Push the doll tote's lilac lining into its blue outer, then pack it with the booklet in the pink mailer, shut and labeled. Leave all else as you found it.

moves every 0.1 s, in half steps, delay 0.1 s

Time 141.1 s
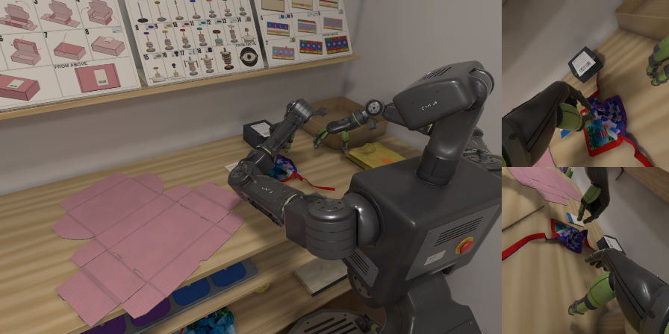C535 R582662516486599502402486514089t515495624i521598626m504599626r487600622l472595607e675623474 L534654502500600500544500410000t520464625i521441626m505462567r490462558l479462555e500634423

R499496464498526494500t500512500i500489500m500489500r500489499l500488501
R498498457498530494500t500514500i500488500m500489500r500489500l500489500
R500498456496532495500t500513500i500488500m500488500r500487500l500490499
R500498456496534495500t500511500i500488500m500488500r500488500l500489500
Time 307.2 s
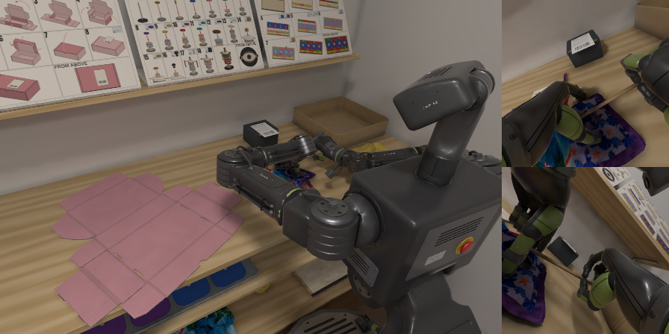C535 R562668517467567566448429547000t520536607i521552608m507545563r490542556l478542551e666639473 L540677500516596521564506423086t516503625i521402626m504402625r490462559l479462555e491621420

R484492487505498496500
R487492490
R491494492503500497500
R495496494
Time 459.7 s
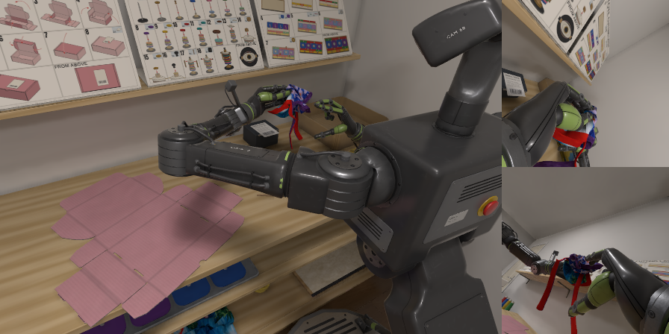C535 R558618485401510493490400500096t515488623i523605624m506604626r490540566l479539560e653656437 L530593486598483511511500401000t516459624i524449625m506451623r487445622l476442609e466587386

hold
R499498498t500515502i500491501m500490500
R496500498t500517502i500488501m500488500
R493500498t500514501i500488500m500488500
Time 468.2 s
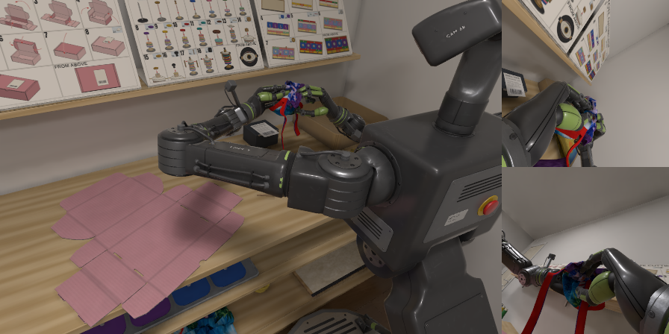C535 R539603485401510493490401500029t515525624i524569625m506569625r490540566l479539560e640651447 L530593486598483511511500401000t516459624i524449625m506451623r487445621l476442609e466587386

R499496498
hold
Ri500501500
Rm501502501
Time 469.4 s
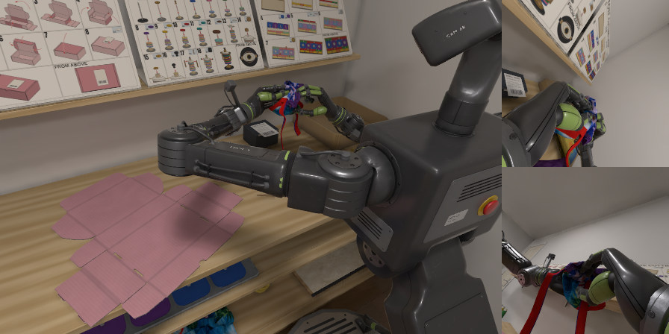C535 R538603485401510493490400500028t515525624i524568625m507568625r490540566l479539560e640651447 L530593486598483511511500401000t516459624i524449625m506451623r487445621l476442609e466587386

Rt500503500i500496500m500495500
Ri500496500
Rt500503500i500495500m500496500
Rt500503500i500495500m500496500 Ll499500500
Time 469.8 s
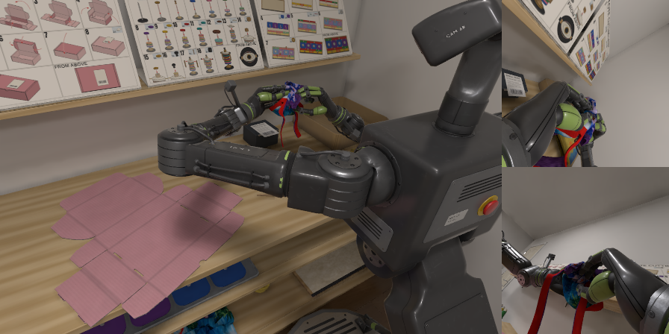C535 R538603485401510493490400500018t515530624i524562625m507562625r490540566l479539560e640651447 L530593486598483511511500401000t516459624i524449625m506451623r487445621l476442609e466587386

Ri500495500m500496500
Rt500503501i500495500m500496501
Rt500503501i500495500m500496501
Rt500504500i500495500m500496500
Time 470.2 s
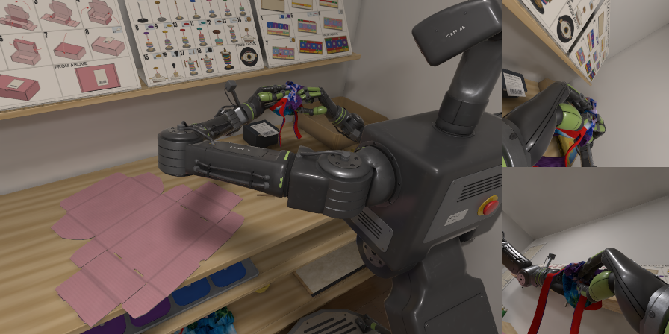C535 R538603485401510493490401500009t515533624i524556625m507557625r490540566l479539560e640651447 L530593486598483511511500401000t516459624i524449625m506451623r487445621l475442609e466587386

Rt500506500i500495500m500495500
R502498499t499506499i500495499m500495500
Rt499505500i500495499m500495500
Rt500505500m500496500
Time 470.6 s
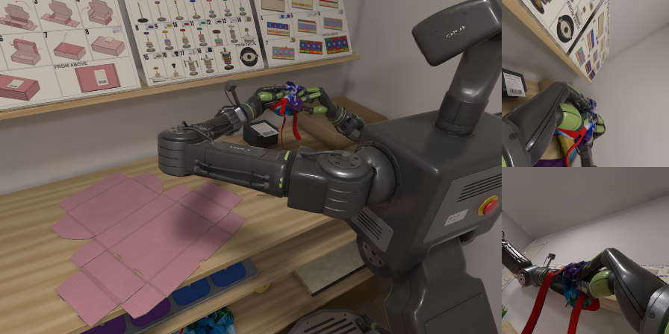C535 R538603485401510493490401500000t515539625i524550625m507551625r490540566l479539560e640651447 L530593486598483511511500401000t516459624i524449625m506451623r487445621l475442609e466587386

Rt500506500
Rt500507499
Rt500508499i499497499m499497499
Rt502522491i496490496m498488494r500500498l500501499
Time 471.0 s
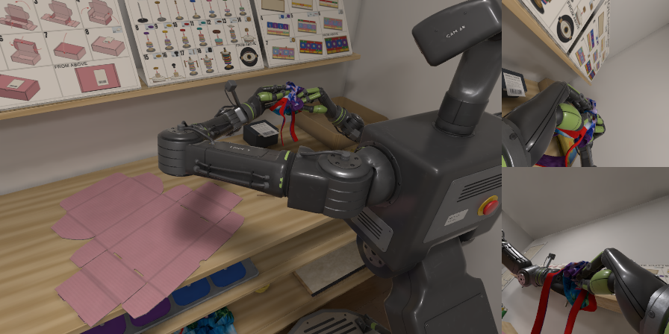C535 R538603485401510493490401500000t515540626i525549625m507549626r490540566l479539560e639651447 L530593486598483511511500401000t516459624i524449625m506451623r487446621l475442609e466587386

R504498499t505537479i493483491m497481488r500500497l501500497
R507498499t507547472i491479488m498477484r500500497l501500497
R510498499t507542474m499481486r500500497l501501497
R513496500t506539476i491480489r500500497l501500497
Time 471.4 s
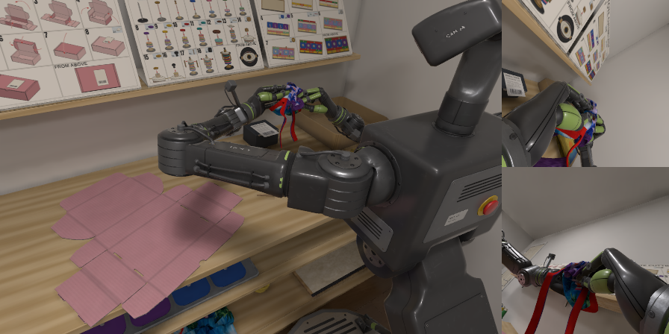C535 R539603485401510493490401500000t516551622i525547625m505542622r490540563l479539557e640651447 L530593486598483511511500401000t516459624i524449625m506451623r487445621l475442609e466587386

R516496500t506533478m498489492r500500497l500500498
R516496500r500500497l500500498
R516496500r500500497l500500498
R516496500l500501498
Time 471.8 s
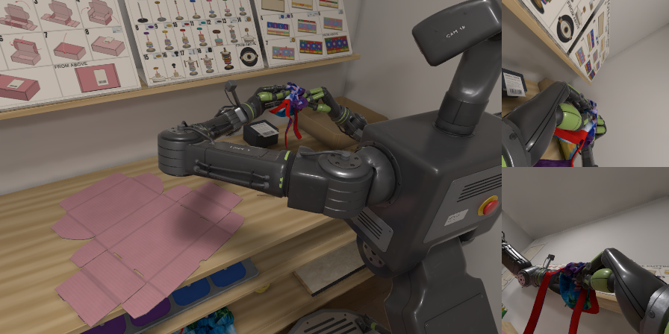C535 R541603486401510493490401500000t515554622i525547624m505539620r491540560l479539554e642651447 L530593486598483511511500401000t516459624i524449625m506451623r487445621l475442609e466587386

R514496501r499501498
R510496499l500501499
Rr500501499l500501499
R503498497r500502499
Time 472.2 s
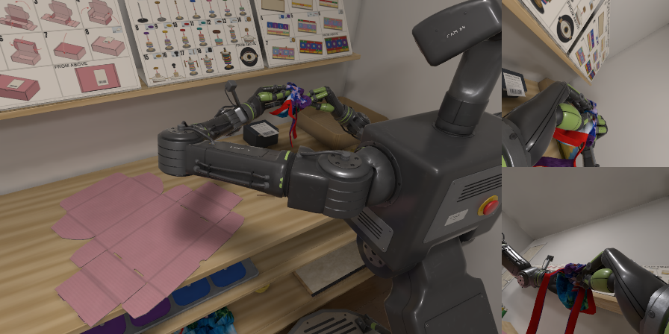C535 R544602486401510493490401500000t515554622i525547624m505539620r490540557l479540552e644651446 L530593486598483511511500401000t516459624i524449625m506451623r487445621l475442609e466587386

Rl500501499
hold
Rr500501499
hold
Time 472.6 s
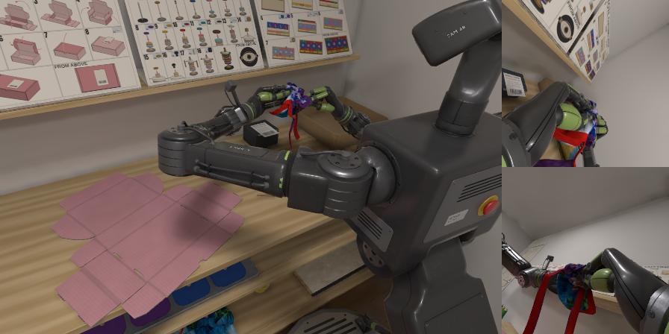C535 R544602486401510493490401500000t515554622i525547624m505539620r490542556l478542551e644651446 L530593486598483511511500401000t516459624i524449625m506451623r487445621l475442609e466587386

hold
hold
hold
hold
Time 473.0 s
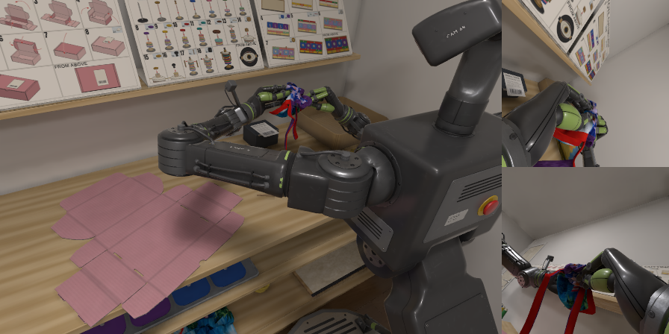C535 R544602486401510493490401500000t515554622i525547624m505539620r490543556l478542551e644651446 L530593486598483511511500401000t516459624i524449625m506451623r487445621l475442609e466587386

hold
hold
hold
hold
hold
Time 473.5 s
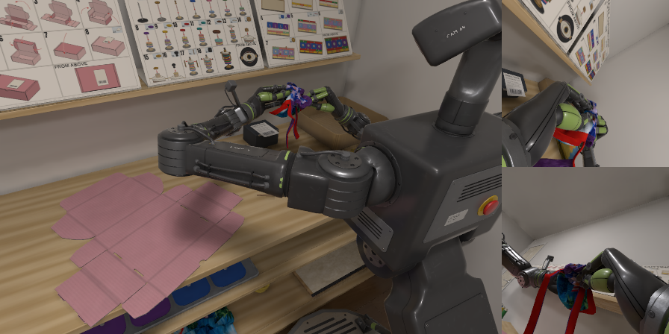C535 R544602486401510493490401500000t515554622i525547624m505539620r490543556l478542551e644651446 L530593486598483511511500401000t516459624i524449625m506451623r487445621l475442609e466587386

hold
hold
hold
hold
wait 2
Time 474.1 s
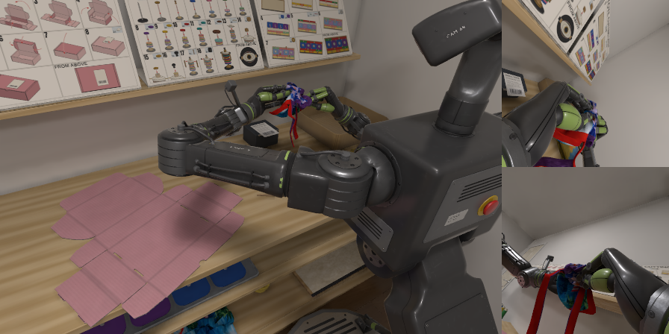C535 R544602486401510493490401500000t515554622i525547624m505539620r490543556l478542551e644651446 L530593486598483511511500401000t516459624i524449625m506451623r487445621l475442609e466587386

hold
hold
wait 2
R507498499t505529481i492483491m499492494r500500501l500500501
R513500500502500499500t502507494i497496497m501507501r500499502l501498502
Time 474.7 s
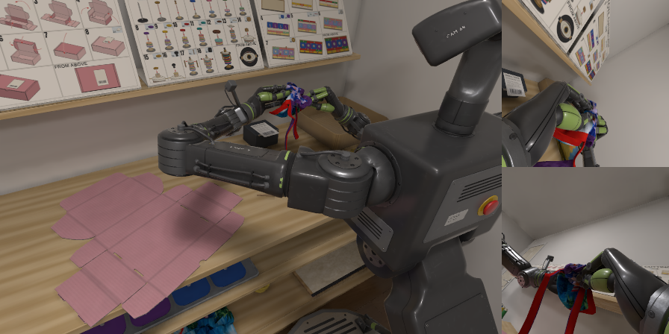C535 R544602486401510493490401500000t515554622i525547624m505539620r490543556l478542551e644651446 L530593486598483511511500401000t516459624i524449625m506451623r487445621l475442609e466587386

R518502500500500497500t500480502i500517501m502527505r500498505l500499504
R523504499500500497500t500467503i500522501m502532505r500498508l500498505
R528504500500500497500i501522502m502528507e531496503
R530504498500500494500t499467506i501518501m501524508r500500504l500500502e534494503
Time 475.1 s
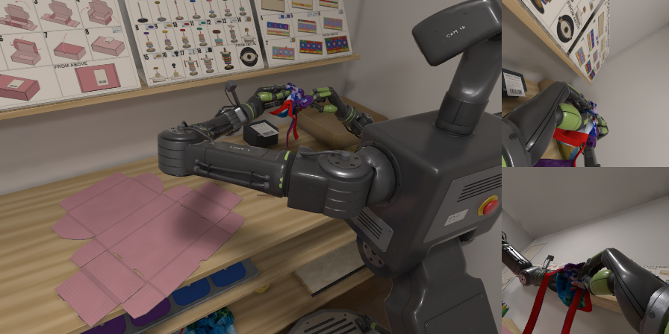C535 R548603486401512493488401499005t517540622i525562625m506558622r490540563l478540556e649651446 L530593486598483511511500401000t516459624i524449625m506451623r487445621l475442609e466587386

R530504498t499488501i499508500m499509501r500500502l501500502e528496500
R528504500500500497500
R528504500500500497500r500500501l500500502
R526504499500500497500m500501500l500500502
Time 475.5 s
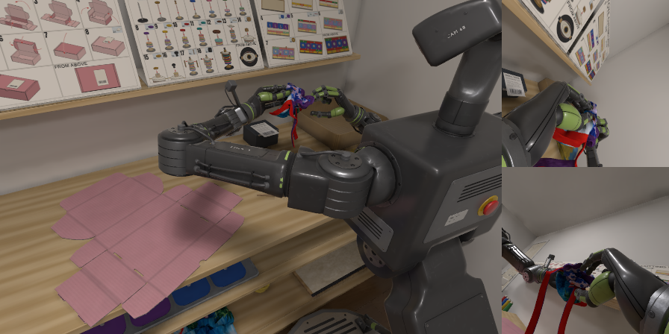C535 R553604486401515493485401499039t515520624i524574625m506573625r490540565l479539558e654650446 L530593486598483511511500401000t516459624i524449625m506451623r487445621l475442609e466587386

R520502499500500497500
R513500500
R507500499
hold
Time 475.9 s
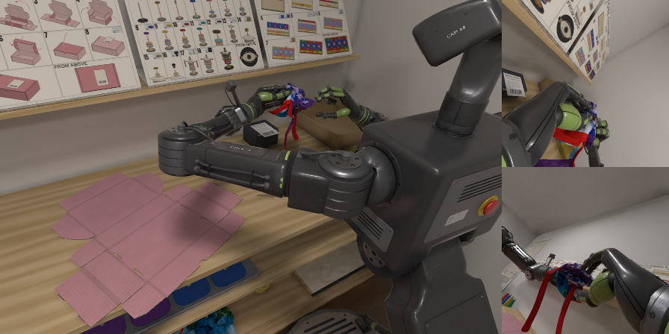C535 R558605486402517493483401499040t515519624i524574626m506574625r490540566l478539560e658650445 L530593486598483511511500401000t516459624i524449625m506451623r487445621l475442609e466587386

hold
hold
hold
hold
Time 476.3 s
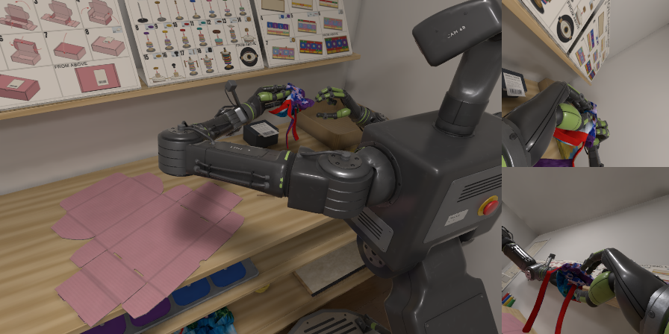C535 R558606487402517493483401499040t515519624i524574626m506574625r490540566l478539560e658650445 L530593486598483511511500401000t516459624i524449625m506451623r487445621l475442609e466587386

hold
hold
R500498506502498496500
R497498515502498490500
